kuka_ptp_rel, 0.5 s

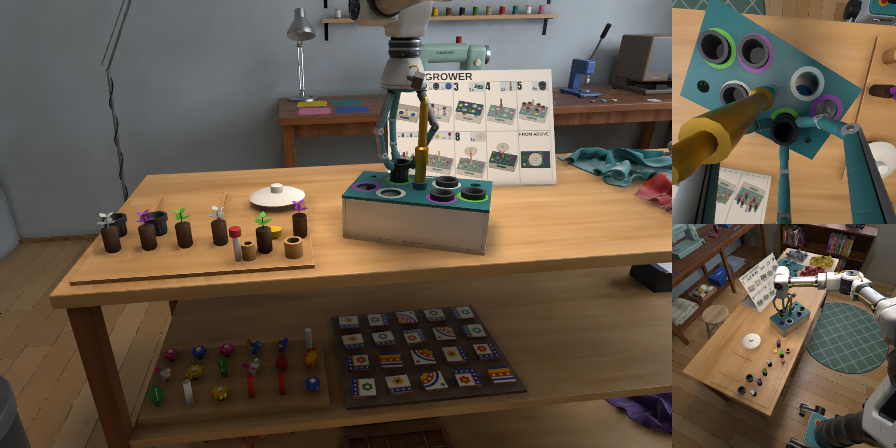R joints 65 58 -74 72 79 -81 -50, 601 -529 129, 0 0 -100, 44 90 0, 39, tips 0 -25 199, 22 13 199, -23 14 199. Torso joints 507. Base. Camera -301 -303 408, 91 -9 -41, -11 -99 -2

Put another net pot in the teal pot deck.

PTP_REL {A1 0.39, A2 -0.47, A3 -2.22, A4 -1.07, A5 0.70, A6 1.85, A7 -0.21}
GRIP(24.2)
